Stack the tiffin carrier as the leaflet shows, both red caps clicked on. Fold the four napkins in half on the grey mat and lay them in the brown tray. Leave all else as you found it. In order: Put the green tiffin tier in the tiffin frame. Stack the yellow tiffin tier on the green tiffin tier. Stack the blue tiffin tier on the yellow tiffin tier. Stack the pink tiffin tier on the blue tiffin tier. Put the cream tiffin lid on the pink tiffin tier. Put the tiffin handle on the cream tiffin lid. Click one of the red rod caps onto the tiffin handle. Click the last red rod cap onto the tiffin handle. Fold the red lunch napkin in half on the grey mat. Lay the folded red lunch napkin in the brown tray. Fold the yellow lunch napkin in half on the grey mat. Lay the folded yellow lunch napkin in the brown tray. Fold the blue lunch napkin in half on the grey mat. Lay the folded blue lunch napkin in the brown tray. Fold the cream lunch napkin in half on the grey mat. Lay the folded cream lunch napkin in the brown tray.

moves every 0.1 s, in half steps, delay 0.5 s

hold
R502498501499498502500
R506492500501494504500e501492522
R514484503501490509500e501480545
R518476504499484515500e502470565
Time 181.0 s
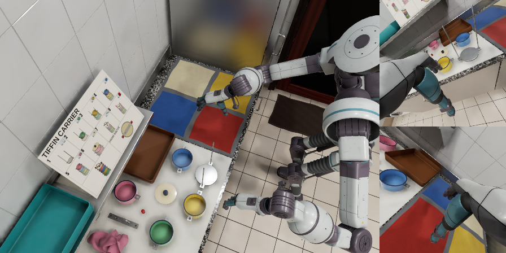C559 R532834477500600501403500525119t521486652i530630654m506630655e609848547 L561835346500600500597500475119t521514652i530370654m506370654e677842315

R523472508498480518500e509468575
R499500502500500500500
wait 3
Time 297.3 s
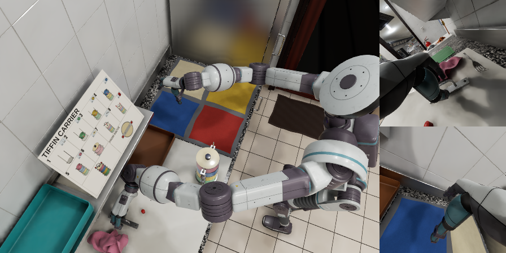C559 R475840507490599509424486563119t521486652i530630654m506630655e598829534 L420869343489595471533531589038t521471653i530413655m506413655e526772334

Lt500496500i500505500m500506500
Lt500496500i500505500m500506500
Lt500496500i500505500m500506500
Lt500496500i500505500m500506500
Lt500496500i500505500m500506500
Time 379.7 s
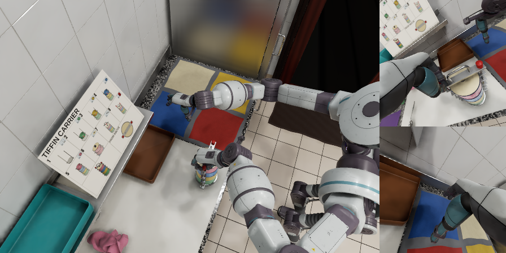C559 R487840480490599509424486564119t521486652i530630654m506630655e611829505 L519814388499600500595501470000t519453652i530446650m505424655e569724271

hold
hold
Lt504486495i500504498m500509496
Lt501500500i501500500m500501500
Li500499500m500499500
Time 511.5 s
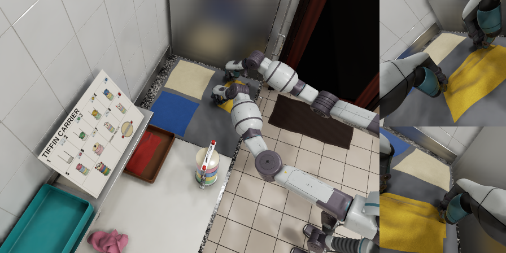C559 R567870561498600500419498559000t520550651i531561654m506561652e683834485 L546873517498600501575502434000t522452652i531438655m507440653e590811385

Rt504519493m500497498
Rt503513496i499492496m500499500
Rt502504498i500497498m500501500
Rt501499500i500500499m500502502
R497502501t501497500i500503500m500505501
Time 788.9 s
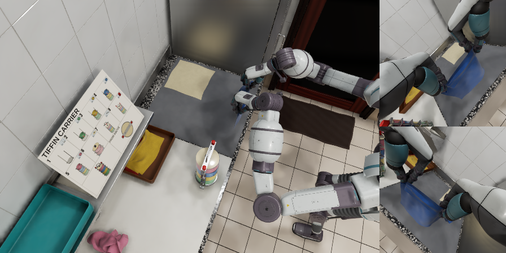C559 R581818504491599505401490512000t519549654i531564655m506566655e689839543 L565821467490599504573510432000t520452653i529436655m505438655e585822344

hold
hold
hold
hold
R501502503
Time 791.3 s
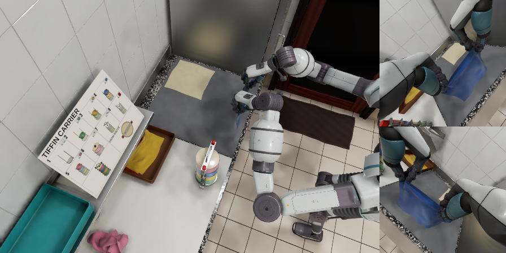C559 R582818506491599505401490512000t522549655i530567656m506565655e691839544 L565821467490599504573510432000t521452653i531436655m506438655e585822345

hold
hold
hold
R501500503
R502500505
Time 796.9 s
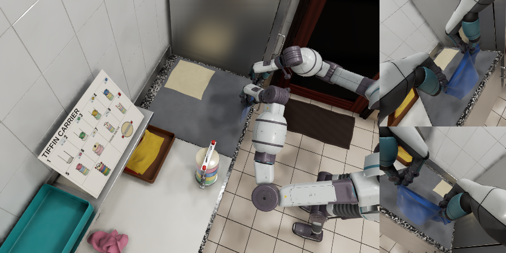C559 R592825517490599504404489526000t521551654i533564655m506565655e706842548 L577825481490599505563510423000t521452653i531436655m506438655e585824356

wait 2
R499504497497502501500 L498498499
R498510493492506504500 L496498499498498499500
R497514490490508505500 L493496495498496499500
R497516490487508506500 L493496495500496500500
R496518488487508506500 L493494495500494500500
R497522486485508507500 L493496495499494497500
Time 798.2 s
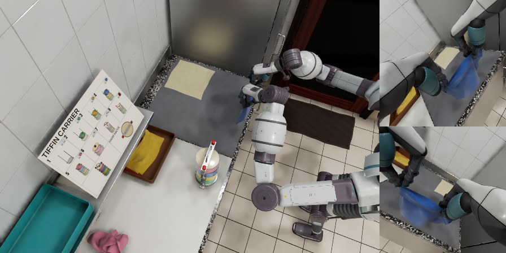C559 R591828514486599495407488534000t521551654i533564655m506564655e708847545 L575823480491600504566509426000t521452653i531436655m506438655e585824356

R491530471482512508500 L490492492499494497500
R490530469481512510500 L490492492499494497500
R491532467481512510500 L487494493501492498500
R489530466481512510500 L487494493501492498500
R488530464480512510500 L489494494501492498500
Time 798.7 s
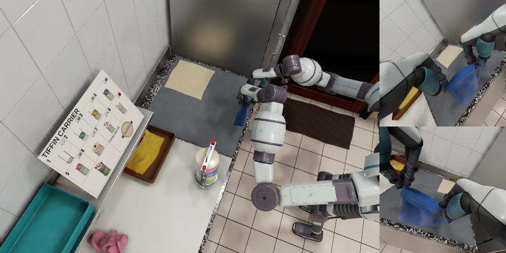C559 R590835509477596482411488545000t521551654i533563655m506564655e711856539 L573822478492600503570508429000t521452653i531436655m506438655e584822356

R488528464480512508500 L489494494498494499500
R486526463482512508500 L489494494498494499500
R486522463482512508500 L489492494500494500500
R486522463481512510500 L490494492501494498500
R486518463482512508500 L490494492499494497500
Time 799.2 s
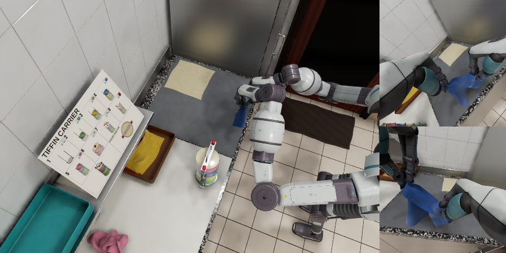C559 R587842500467589469418489555000t521551654i533563655m506564655e714867530 L570820476494600502575506434000t521452653i531436655m506438655e584821356

R487516466482512508500 L489494494499494497500
R485514469485512507500 L491494495500494500500
R487514472487510508500e505524457 L491494495500494500500
R489510473487508508500e503520461 L493494495500494500500
R492508476487508506500e505518462 L492494497501496498500
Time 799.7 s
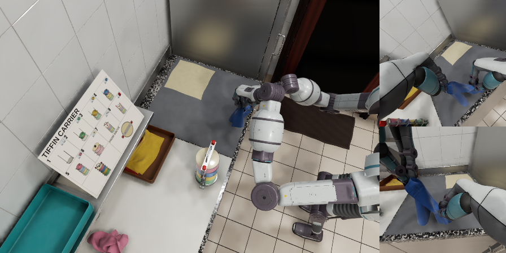C559 R583848491457580459424493565000t521551654i533563655m506564655e716877517 L567819475495600502578505438000t521452653i531436655m506438655e583820356

R491508478488508504500e501518462 L493496495501496498500
R492506482490506505500 L493496495
R493506489494504504500 L497500497498498499500
hold
hold
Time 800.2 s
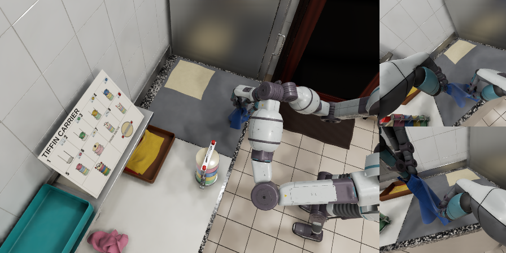C559 R579851483448571452431498572000t521551654i533563655m506564655e716884505 L565817473496600501581504442000t521452653i531436655m506438655e583819356

R502500501
hold
hold
hold
hold
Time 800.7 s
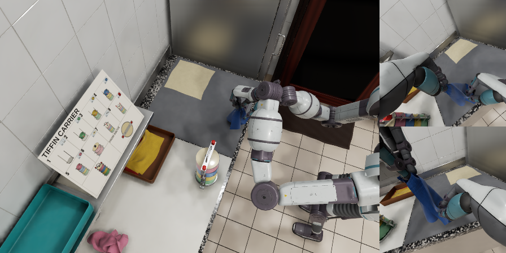C559 R577851480444567451433500575000t521551654i533563655m506564655e717887498 L564817472497600501582503443000t521452653i531436655m506438655e583818356

hold
hold
hold
hold
Rt503522492i496486494m500496497
Rt502502497i498504500m500509499
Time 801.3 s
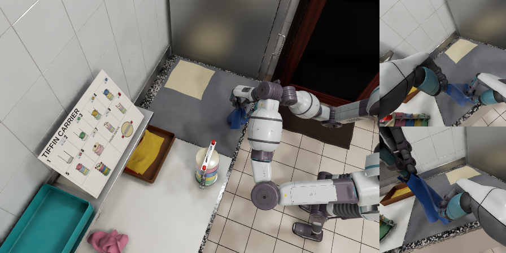C559 R577851480444567451433500575000t521551654i533563655m506564655e717887499 L564817472497600501582503443000t521452653i531436655m506438655e583818356

Rt501480500i498522501m500521500
Rt503475500i499526500m500527501
Rt501470500i498524499m500521500
Rt500484500i499514499m500511500
Rt500493500i500506499
Rt500499500
Rt500501500
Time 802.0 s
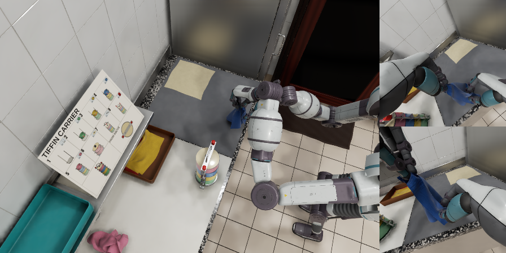C559 R577851480444567451433500575012t521544653i531574656m506577654e717887499 L564817473497600501582503443000t521452653i531436655m506438655e583818356

hold
hold
hold
hold
hold
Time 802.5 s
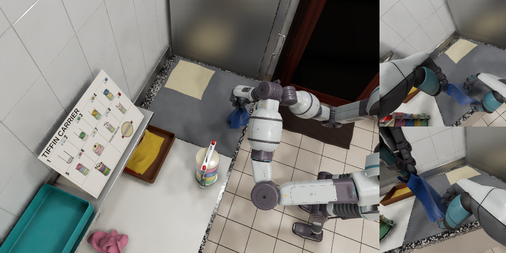C559 R577851480444567451433500575051t521522653i530594655m506593654e717887499 L564817473497600501582503443000t521452653i531436655m506438655e583818356

hold
hold
hold
hold
R502504501
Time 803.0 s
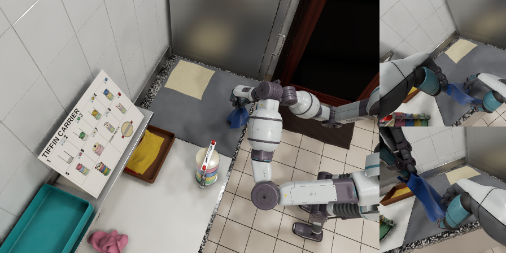C559 R577851480444567451433500575050t522523653i530594655m506593654e717887499 L564817473497600501582503443000t521452653i531436655m506438655e583818356

R504510501
R505516504i500499500
R507516505
R506518506
R507518505
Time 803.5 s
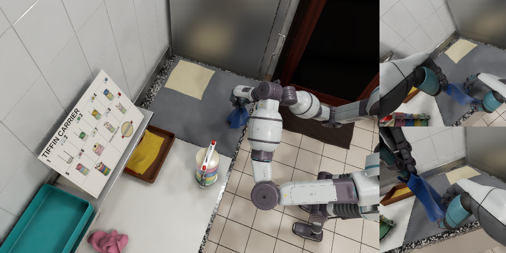C559 R577851480444567451433500575050t522523653i530594655m506593654e717887499 L564817473497600501582503443000t521452653i531436655m506438655e583818356

R507518505
R507516505
R505512504
R501508503
hold
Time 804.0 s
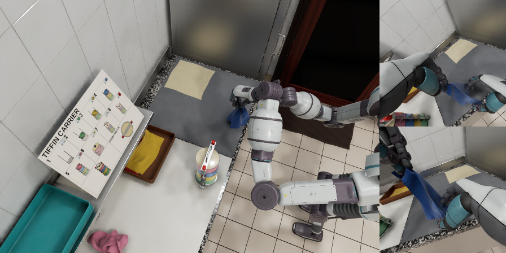C559 R579855481444567451433500575050t522523653i530593655m506593654e720888498 L564817473497600501582503443000t521452653i531436655m506438655e583818356

hold
hold
R501500498t500503500i500497500m500497500
R503500497t500505500i500495500m500495500
R504500495m500495500
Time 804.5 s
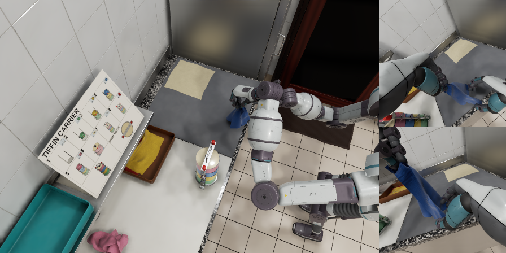C559 R580858482444567451433500575050t522523653i530593655m506593654e724888498 L564817473497600501582503443000t521452653i531436655m506438655e583818356

R503500497t500504500i500495500m500495500
R503500497t500504500i500495500m500495500
R503500497i500495500m500495500
R504498495t500504500i500495500m500495500
R504498495t500504500i500495500m500495500
R503500497t500504500i500495500m500495500
R503500497t499504500i500495500m500495500
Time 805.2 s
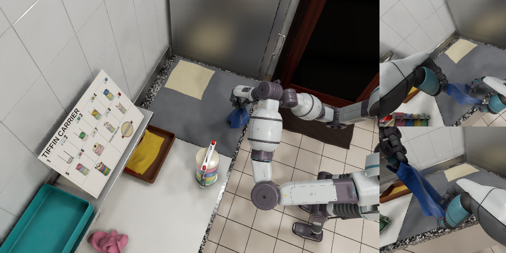C559 R580859481444567451433500575040t522527653i530588655m506588654e724889497 L564817472497600501582503443000t521452653i531436655m506438655e583818356

R503500497t499504500i500495500m500495500
R503500497t500505500i500495500m500495500
Rt500505500i500495500m500495500
Rt500505500i500495500m500495500
Rt500505500i500495500m500495500
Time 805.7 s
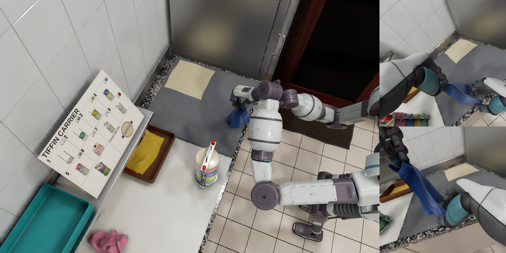C559 R581858480444567451433500575027t522533653i530580655m506580654e725889497 L564817472497600501582503443000t521452653i531436655m506438655e583818356

Rt500505500i500494500m500495500
Rt500505500i500494500m500495500
Rt500505500i500494500m500495500
Rt500505500i500494500m500495500
Rt500505500i500495499m500495500
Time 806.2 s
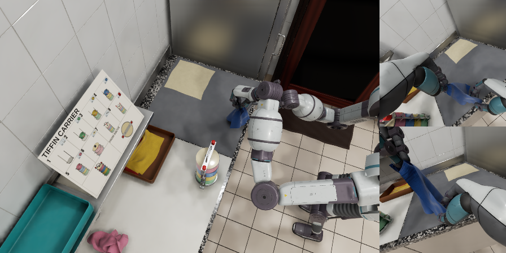C559 R582858480444567451433500575013t521540653i530572655m506573655e725889497 L564817472497600501582503443000t521452653i531436655m506438655e583818356

Rt500506500m500495500
Rt500504499i499495498m500499499
Rt501515496i499491497m500496498
Rt503525491i499486494m501493496
Rt504531489i499482493m501491496
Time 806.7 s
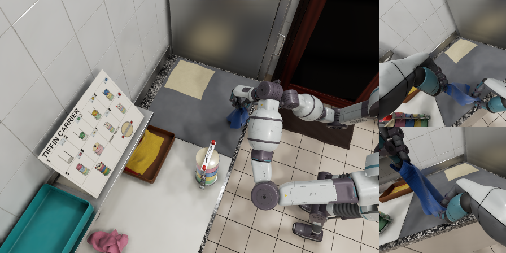C559 R582858480444567451433500575000t522546654i530565656m506565655e725889497 L564817473497600501582503443000t521452653i531436655m506438655e583818356

hold
hold
hold
hold
hold
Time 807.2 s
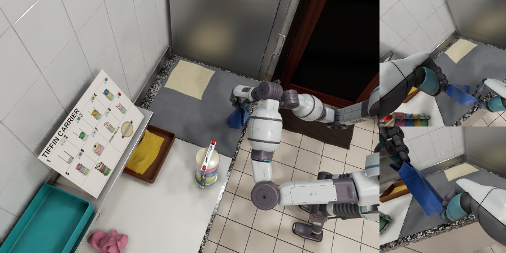C559 R582858480444567451433500575000t520545654i530562655m506561654e725889497 L564817473497600501582503443000t521452653i531436655m506438655e583818356

hold
R501498504503498497500
R501494509508496496500
R503490514510494497500 L501502498502502501500
R505492515510492495500
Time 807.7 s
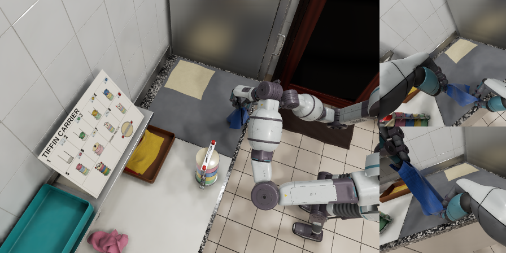C559 R582858480444567451433500575000t520546654i528563655m506561654e725889497 L564817473497600501582503443000t521452653i531436655m506438655e583818356

R505490517511490493500 L499502496
R504486518513490494500 L499502496499502502500
R503484520513490494500 L499504496
R505484523513490494500
R504480525515488495500 L499502496502502501500
R505480527515488493500e489466555 L499504496
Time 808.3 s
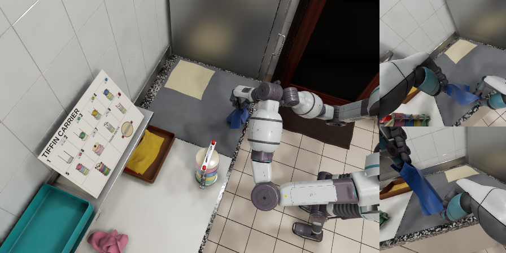C559 R583857482448571453431497572000t520546654i528563655m506561654e724887502 L564817472496600501582504443000t521452653i531436655m506438655e583819355

R503476527517488493500 L499504496501502503500
R503474527517488493500 L501502496499502502500
R504470529517488493500 L501502496499504502500
R504468529515486493500 L501504496
R503466529516486491500 L501504496502502501500
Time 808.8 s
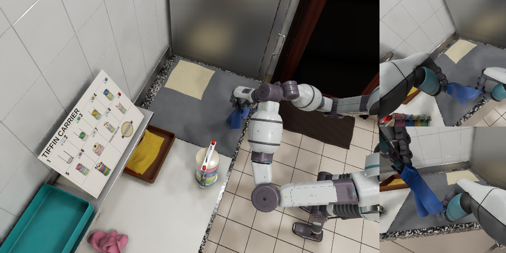C559 R584854488456579457424493565000t519546654i528563655m506561654e721880513 L564818471495600502581505441000t521452653i531436655m506438655e583819354

R501464528518486492500 L501504496502502501500
R499462527518486492500 L500504494
R498462525517488493500 L500504494499502502500
R496460522517488493500 L499502496501504503500
R497458520518486492500 L499502496
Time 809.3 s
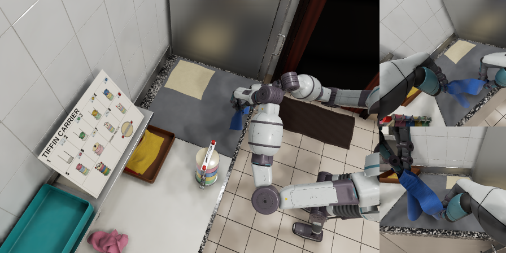C559 R586847495465587465417489555000t519547654i528563655m506561654e717871525 L564818470494600502579506439000t521452653i531436655m506438655e583820352

R495460520518486492500 L499502496
R494462517517488493500 L499504496500502500500
R493464513515488493500 L501504496499504502500
R494464511515488493500 L501502496
R493464508515488493500 L501502496501502503500
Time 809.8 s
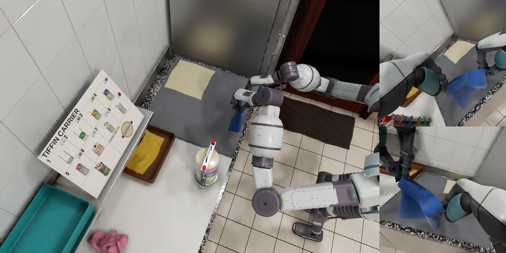C559 R586838502474594476411487543000t519547654i528563655m506561654e710860535 L565819469493600503578508438000t521452653i531436655m506438655e584821350

R493468508515490495500 L499504496502502501500
R492470504513490494500
R495474502513490494500 L499502496500502500500
R493476502512490496500 L501502496
R495480502512492496500 L501504496501502503500
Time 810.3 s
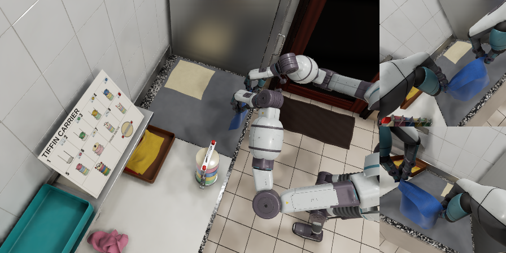C559 R585829506483598488406487531000t519547654i528563655m506561654e702849542 L565820468492600503576508436000t521452653i531436655m506438655e584822348

R494480500510494497500
R496484499508494496500
R498492499 L498500499
R499498502503498499500
L500500500
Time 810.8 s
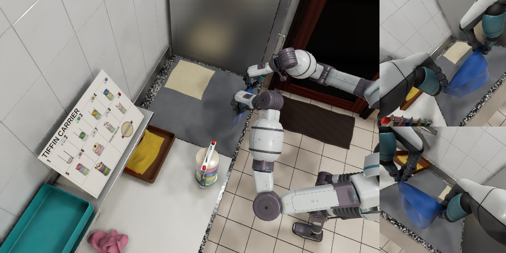C559 R583822508488599499403489521000t519547654i528563655m506561654e695842544 L565821467491600504575509435000t521452653i531436655m506438655e585822346

hold
hold
hold
hold
hold
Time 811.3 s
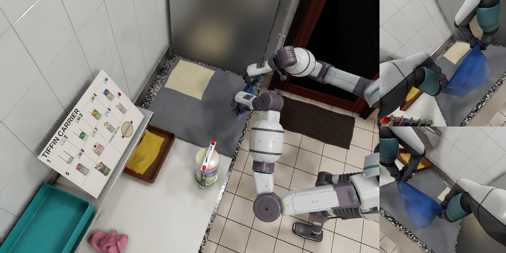C559 R583819508491599504402490516000t519547654i528563655m506561654e692838545 L564821467490599505575511435000t521452653i531436655m506438655e585823345

hold
hold
hold
hold
hold
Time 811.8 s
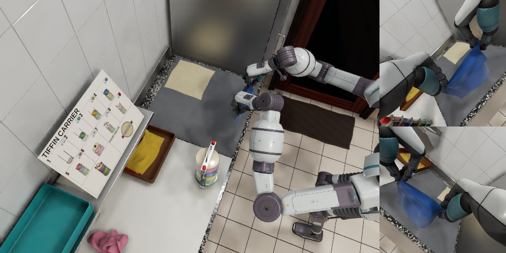C559 R582819508491599504402490516000t519547654i528563655m506561654e692838545 L565821467490599505575511435000t521452653i531436655m506438655e585823345

hold
R503502503500502500500 L503502503
R507506509 L506506508500502500500
R512510515498506499500 L512510513
R516512521497508501500 L515514518498502499500
R520516526497510501500 L518516521498502499500e501502515
R523518531500510500500 L521518524e500504517
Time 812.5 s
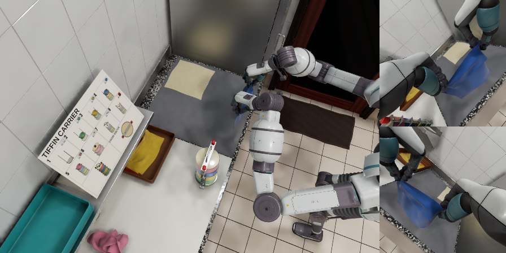C559 R583819508491599504402490516000t519547654i528563655m506561654e692838545 L565821467490599505575511435000t521452653i531436655m506438655e585823345

R525518532500512500500 L522518527500502500500
R523520530500512500500 L523520525500504500500
R522516529499510502500 L517516523
R518516526498508499500 L517514519500502500500
R514512520498508499500 L512512515
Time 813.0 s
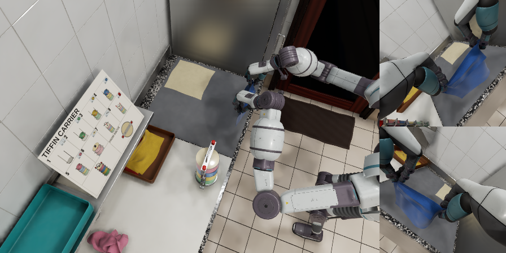C559 R586822513490599503403490523000t519547654i528563655m506561654e697839547 L568824471490599504574510433000t521452653i531436655m506438655e585824348

R510508514 L509510510500502500500
R504504506
hold
hold
hold
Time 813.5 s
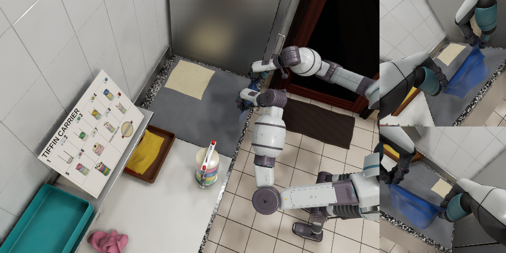C559 R591826520491599503406490531000t519547654i528563655m506561654e706841549 L573828477491599504572510432000t521452653i531436655m506438655e586826353

hold
hold
L500500500
hold
hold
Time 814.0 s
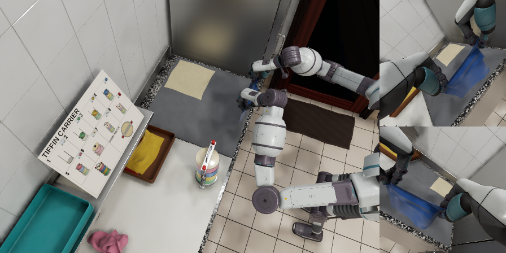C559 R592827521491599504406490533000t519547654i528563655m506561654e708842549 L574829478491599504572510431000t521452653i531436655m506438655e586827354

hold
hold
hold
R500504500 L498506499
R500510500 L497512501498498499500
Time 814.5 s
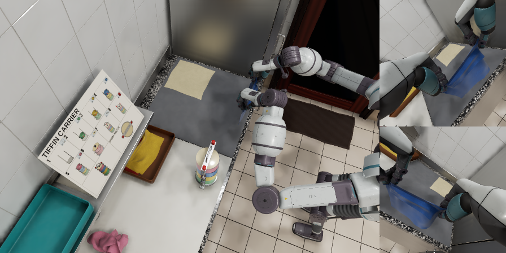C559 R592827521491599504406490533000t519547654i528563655m506561654e708842549 L574829478491599504572510431000t521452653i531436655m506438655e586827354

R498520499 L497520501
R496524501501502498500 L496522501499498497500
R487524500 L485524499499498497500
R477520498501500498500 L475520498
R468516499 L469516497
R465512498499500497500 L467512499501500498500
R465508498 L464508500
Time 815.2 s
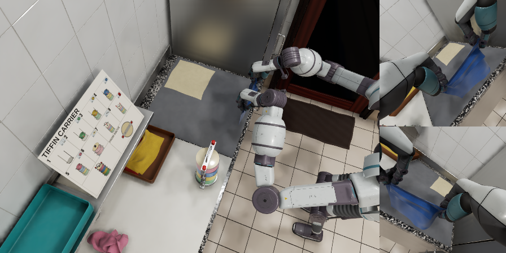C559 R592828521491599504406490533000t519547654i528563655m506561654e708842549 L573831478491600504573509432000t521452653i531436655m506438655e587828354

R466508501e475496493 L464508500e498492493
R467510503500500500500e479496494 L466510501498500499500
R467512503e479498493 L467512503
R466514505498500499500 L468514508501500498500
R467514509 L467514509501500498500
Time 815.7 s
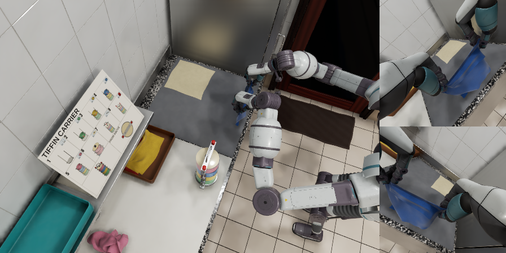C559 R586833521493600504406492533000t519547654i528563655m506561654e704844546 L568836478493600503573507432000t521452653i531436655m506438655e587829353

R469516510499500497500 L469516510
R471516511 L471516511498500499500
R472516513 L471516511
R472516513500500500500 L471516511501500498500
R470516513 L470518513501500498500
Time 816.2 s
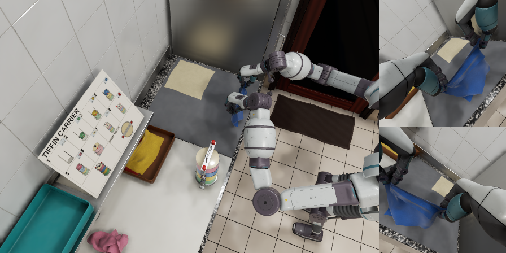C559 R578836521494600503406493534000t519547654i528563655m506561654e698843544 L559839478494600502574506433000t521452653i531436655m506438655e587828352

R469518510501500498500 L468518512
R471520511499500497500 L470518513498500499500
R473520511 L471518511
R474520512 L473520510501500498500
R474522512500500500500 L475522510501500498500
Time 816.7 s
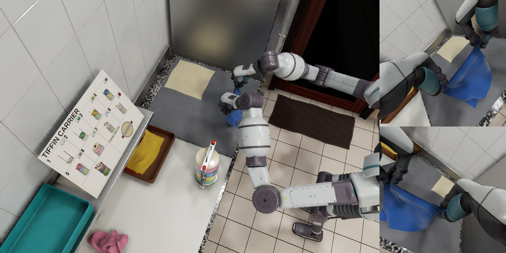C559 R570840524496600502406495534000t519547654i528563655m506561654e694844542 L552843481496600501574504432000t521452653i531436655m506438655e587828355

R474522512 L474522512e499498510
R474522512499500497500 L474524512498500499500
R474522512 L474524512
R475522510 L475522510501500498500
R480522510500500500500 L476520508
